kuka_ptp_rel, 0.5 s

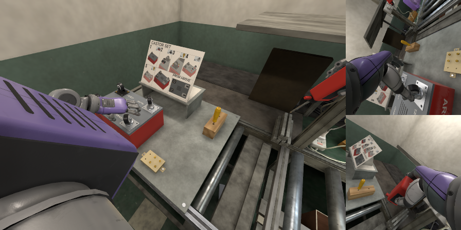R joints 102 44 -77 82 92 -48 -2, 614 -122 466, 27 22 -94, 72 60 35, 35, tips 19 20 125, 24 71 125, 6 69 126, -10 44 56. L joints -48 45 58 124 89 -46 -61, 285 458 256, 40 24 -88, -75 64 -17, 94, tips 15 7 124, 21 -100 125, 4 -104 125, -12 -104 122. Torso joints 528. Base. Head 37 44. Camera 83 50 649, 58 44 -69, 60 -80 0

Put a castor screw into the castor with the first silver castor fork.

R: PTP_REL {A1 -0.02, A2 -0.05, A3 -0.04, A4 0.00, A5 -0.05, A6 0.02, A7 0.06}
R: GRIP(20.6)
L: PTP_REL {A1 6.01, A2 0.07, A3 -13.21, A4 10.58, A5 -28.46, A6 -3.59, A7 39.56}
L: GRIP(47.6)
L: SET_thumb({thumb_x 0.1, thumb_y -17.7, thumb_z -0.2})
L: SET_index({index_x -0.1, index_y 16.9, index_z -0.2})
L: SET_middle({middle_x 0.1, middle_y 19.1, middle_z 0.0})
L: SET_ring({ring_x 0.1, ring_y 20.1, ring_z 0.1})
